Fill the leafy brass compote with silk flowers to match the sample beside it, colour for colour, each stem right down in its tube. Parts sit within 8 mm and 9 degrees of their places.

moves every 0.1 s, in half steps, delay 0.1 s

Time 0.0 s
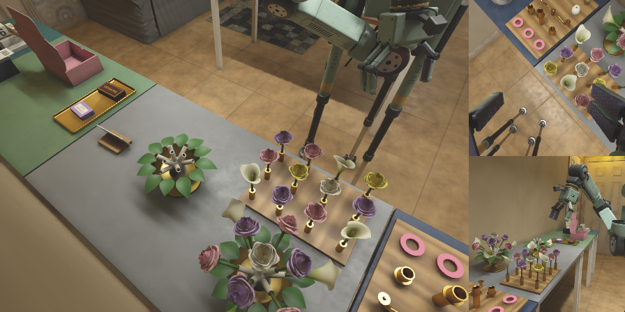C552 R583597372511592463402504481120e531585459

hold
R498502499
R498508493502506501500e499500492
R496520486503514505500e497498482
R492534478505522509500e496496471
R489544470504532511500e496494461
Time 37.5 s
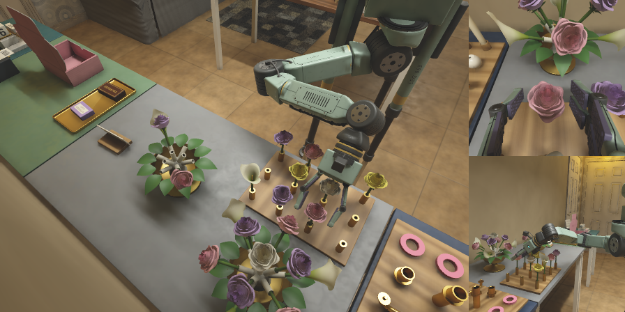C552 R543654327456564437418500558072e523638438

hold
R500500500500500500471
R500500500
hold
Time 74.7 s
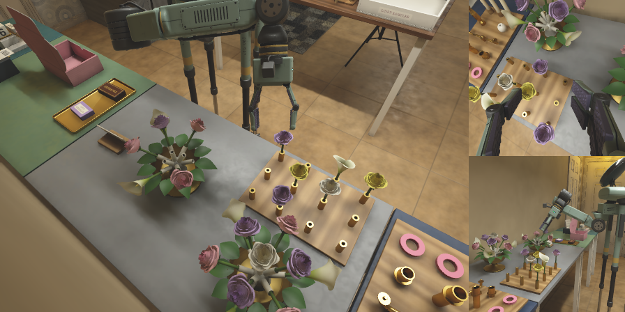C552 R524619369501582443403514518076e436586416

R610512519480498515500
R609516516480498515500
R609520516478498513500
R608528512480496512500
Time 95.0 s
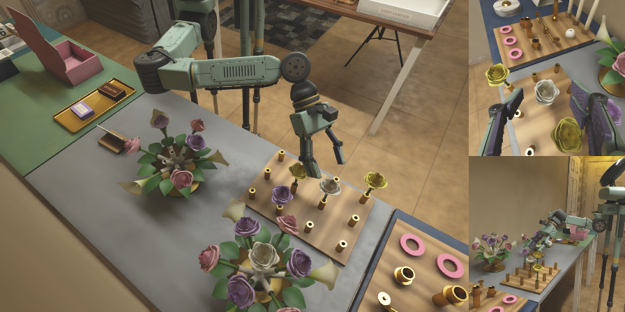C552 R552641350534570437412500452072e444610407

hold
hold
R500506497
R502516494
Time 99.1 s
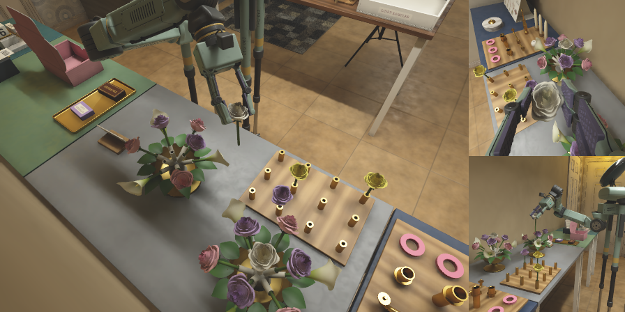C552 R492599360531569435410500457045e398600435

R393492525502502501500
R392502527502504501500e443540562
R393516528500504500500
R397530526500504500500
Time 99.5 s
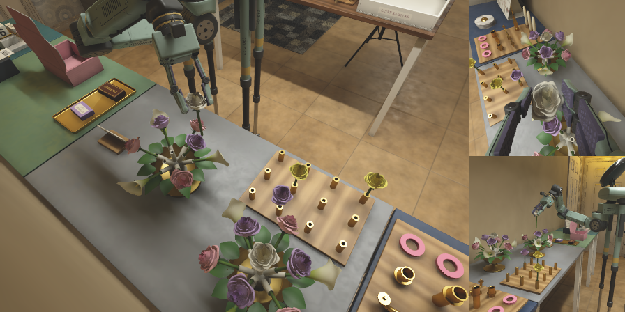C552 R469598366530569434409500459045e386608448

R410548524
R428568518
R454570511
R478554505
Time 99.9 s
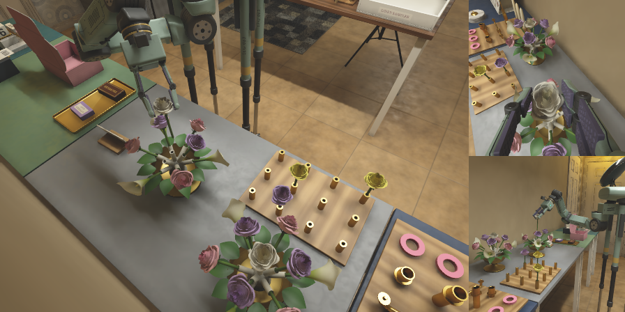C552 R452610370529569434408500460045e379622460

R493532502
R499514502
hold
hold
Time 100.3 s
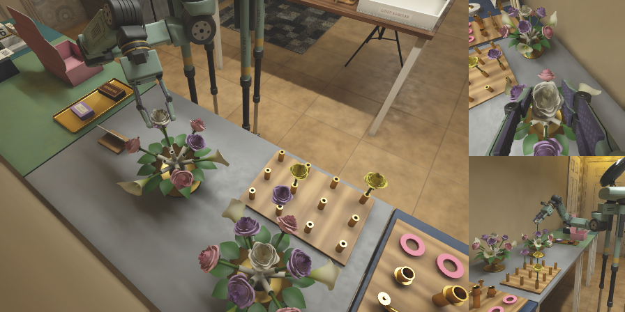C552 R450615371529569434408500460045e378625462

hold
R500510500500502500500
R500520500
R500526500
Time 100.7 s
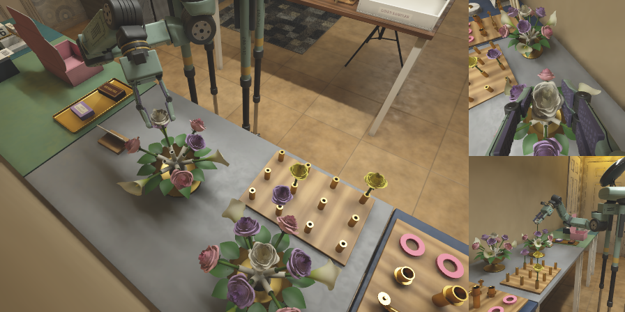C552 R450617371528569434408500461045e378626462

R500526500
R500524500
R500524500
R500528500
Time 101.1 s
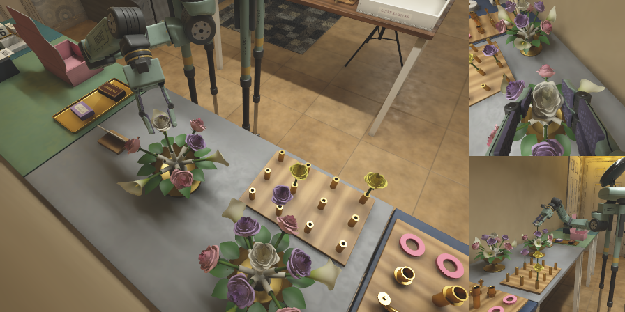C552 R450622371528569434408500461045e378629464

R500532500
R500530500
R502528501
R500522500
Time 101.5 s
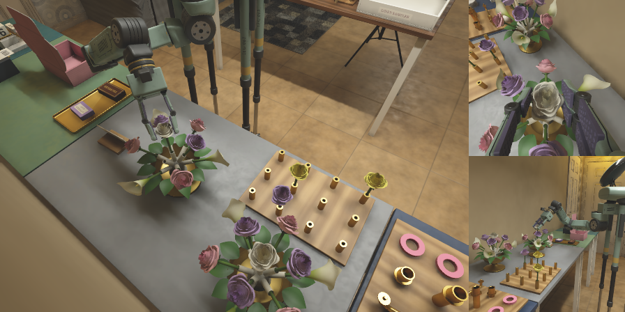C552 R450628371528569434408500461045e378634465

R500516500e503516500
hold
hold
R500502500
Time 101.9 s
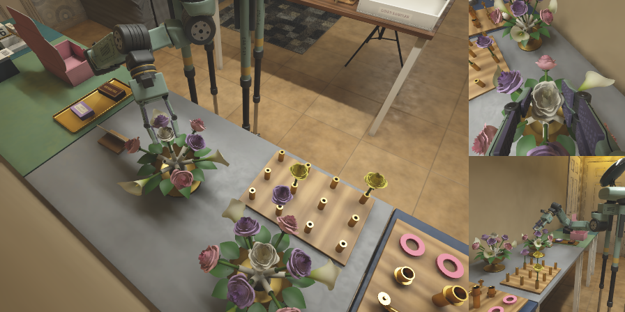C552 R450631371528569434408500461044e378636465

hold
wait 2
R500502500503500500528
hold
R501500498500500500500
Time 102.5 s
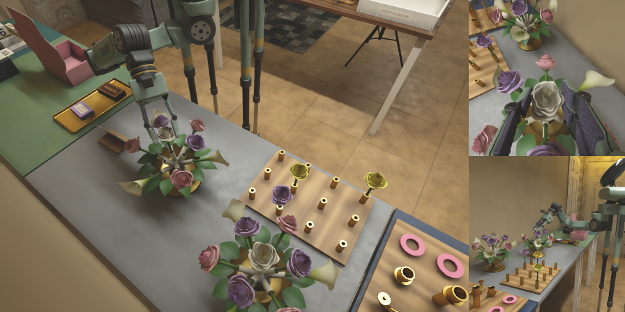C552 R450631371528570434408500461047e378636465

hold
hold
hold
hold
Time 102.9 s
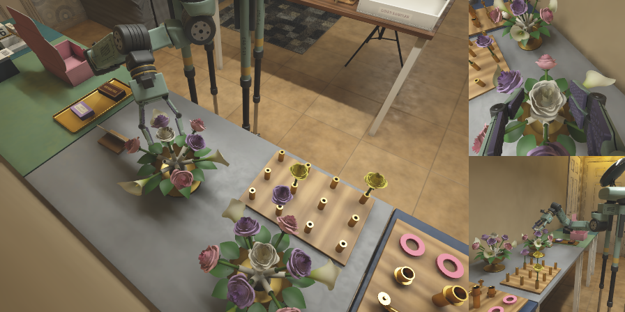C552 R450631371528570434408500461072e378636465

hold
R498494506
R493482515
R491464532
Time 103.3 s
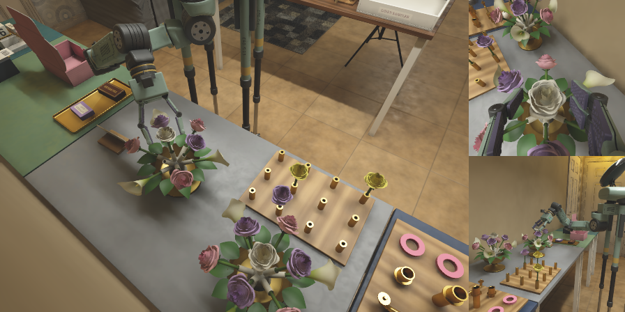C552 R450629372528570434408500461073e378635466

R493448549
R518446554500504500500
R559460542500506500500
R592478524498508499500
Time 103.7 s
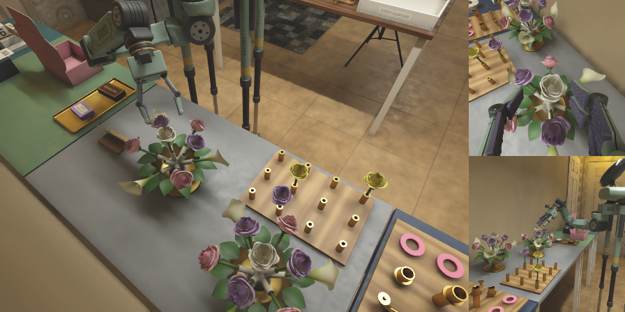C552 R454619382527570433407500463072e377626467

R602494502497510500500
R602506487497512500500
R603512477498512499500e551448405
R599518468497510497500
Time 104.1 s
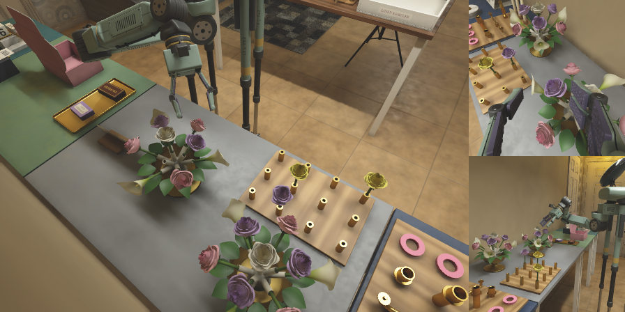C552 R476620381521568430404500471072e384614450

R595522462497510497500
R593526455496512499500
R588530451497512500500
R586534447497512500500
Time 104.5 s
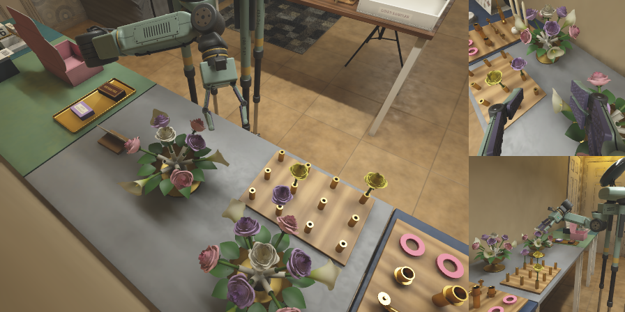C552 R495625372515567427402500479072e400606431

R582534443496512499500
R580536439497510497500
R577540436497510497500
R572542435497510500500
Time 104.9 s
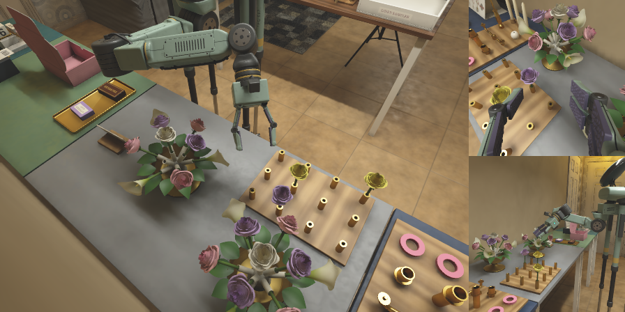C552 R512632359510565425401500487072e418605418

R567544436497508500500
R552540444498506499500
R532532462
R514520477
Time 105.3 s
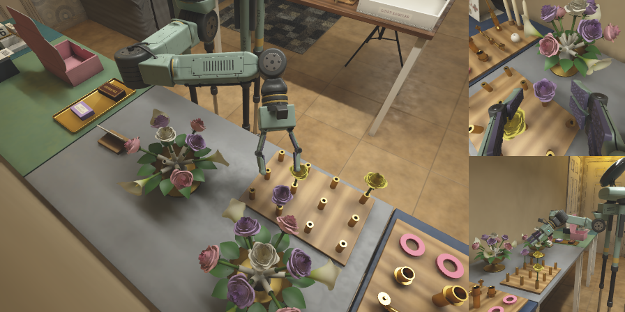C552 R524640348506565424400500492073e431608411

hold
hold
hold
hold
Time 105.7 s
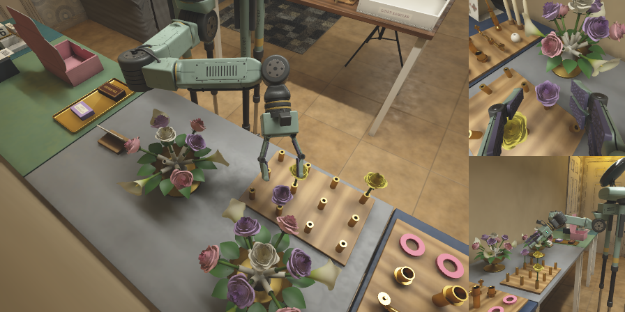C552 R524641347506564424400500492073e432609411

R500508497
R501516493
R502530486
R501540480
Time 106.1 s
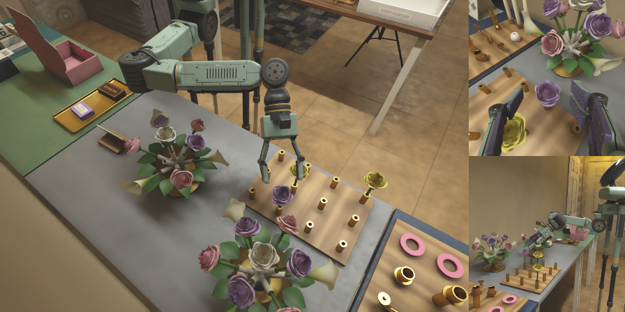C552 R524645346506564424400500492072e432611410

R501544474
R503542471
R502530476
R502520486
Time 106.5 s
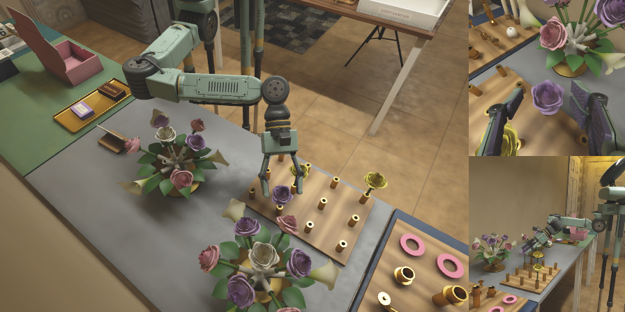C552 R525653340506565424400500492072e434616409

hold
R500502497
hold
R500500500499500502471
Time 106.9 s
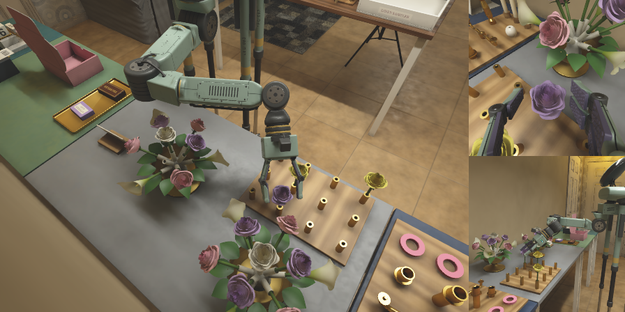C552 R525654339506564424400500492072e434616409

hold
R500500500500500500500
hold
hold
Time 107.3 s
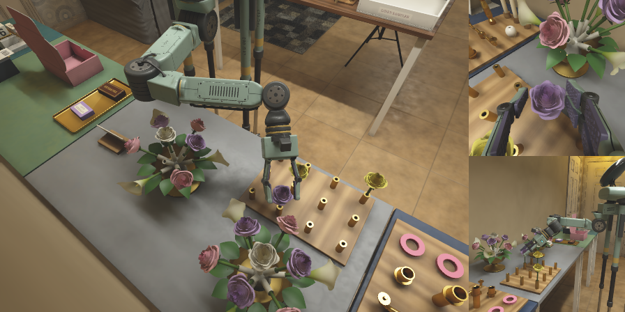C552 R525654339506564424400500492054e434616409

hold
hold
R500500500
R500492500
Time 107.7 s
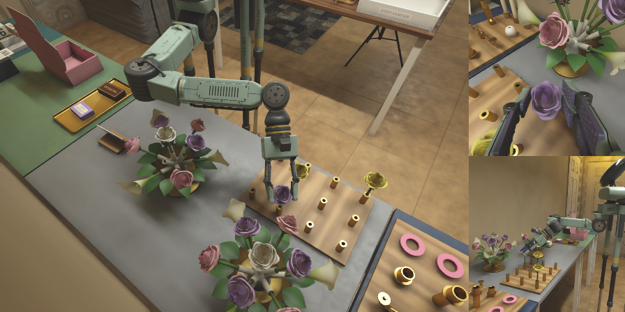C552 R525654339506564424400500492046e434616409

R500476500
R497448500
R494420501
R473408501504502498500
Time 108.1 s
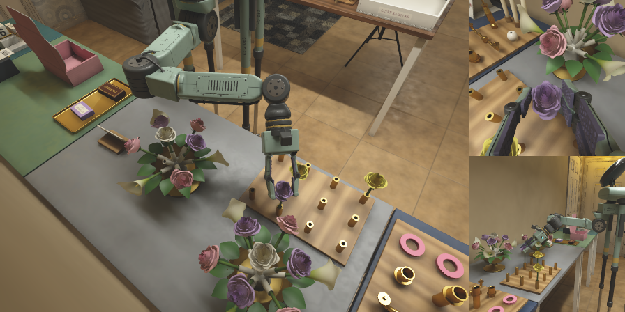C552 R524644339506564424400500492045e434612410

R441414502511506493500
R411428504518512491500
R400440505523514488500
R397448505524514486500
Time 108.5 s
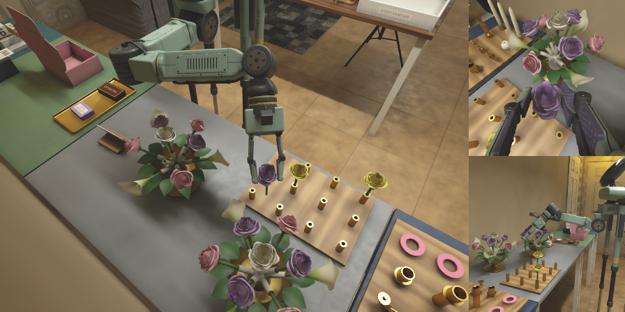C552 R508628340505572431400507499045e423605415

R396454506526514485500
R391458505527516486500
R388462506527516486500
R390470507526516488500
